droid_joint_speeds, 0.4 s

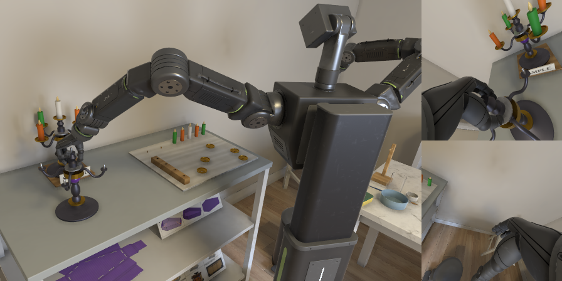R joints -9 128 15 118 99 -46 46, 482 -300 1184, 0 0 -100, 100 0 0, 81, tips 13 -10 103, 18 89 104, 3 90 105, -11 90 102, -24 88 86. L joints 32 123 -84 87 97 -19 44, 187 762 1009, -1 0 -100, -41 -91 1, 29, tips 13 -18 105, 20 -60 105, 5 -60 105, -8 -34 55, -18 -33 50. Torso joints 769. Base. Camera -803 595 1543, 87 -25 -42, -24 -97 9

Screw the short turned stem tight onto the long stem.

[0.00, 0.00, 0.00, 0.00, 0.00, 0.00, 0.00, 0.00, 0.000, 0.000, 0.000, 0.000, 0.000, 0.000, 0.000, 0.000, 0.000, 0.000, 0.000, 0.000, 0.000, 0.000, 0.000, -0.47, -0.17, 0.61, -0.14, -0.09, -1.19, 1.59, 0.68, 0.000, -0.009, 0.000, 0.000, 0.007, 0.000, 0.000, 0.006, 0.000, 0.000, 0.000, 0.000, 0.000, 0.000, 0.000, 0.000, 0.000, 0.000, 0.000]
